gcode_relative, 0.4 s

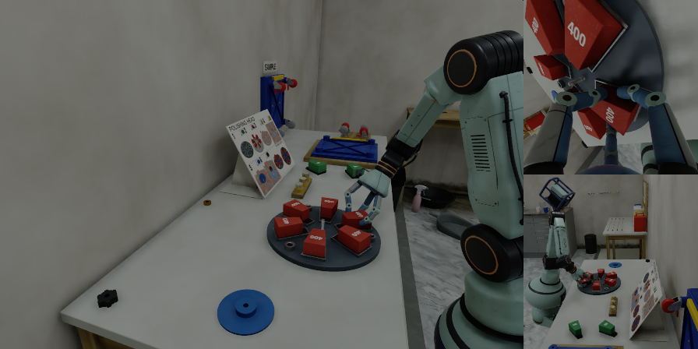R 283 -191 51, 45 38 -81, -87 -1 -49, 39, tips 0 -14 144, 16 10 146, -42 26 147. Base. Camera 267 673 499, 32 -88 -36, -94 -34 0

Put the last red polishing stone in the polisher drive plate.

G91 G1 X0.1 Y-0.3 Z-0.5 A0.0 B0.0 C0.0 S62.2
M100 (thumb) 0.0 -15.1 -0.7
M100 (index) 14.8 2.7 0.8
M100 (middle) -32.6 20.8 1.4
